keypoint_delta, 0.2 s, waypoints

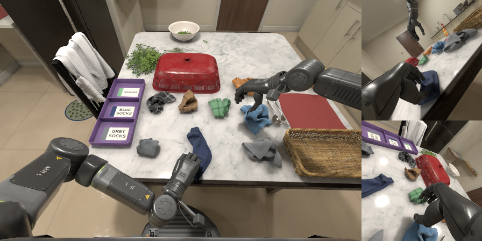R 252 465 425, -1 100 0, -64 -1 77, 44, tips 15 18 124, 21 76 125, 4 77 125, -12 77 122, -27 79 109. L 54 611 227, 26 83 48, -40 55 -73, 26, tips 15 -26 124, 21 -67 126, 4 -67 126, -12 -68 122, -28 -70 109. Base. Head 0 52. Camera 644, 0 80 60, 100 0 0

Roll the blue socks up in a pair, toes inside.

R500500500500500500500500500t500500500i500499500m500500500r500499500l500499500 L497503494506494513501496504t500497500i500503500m500502500r500505500l500505500 B500500500 E499499
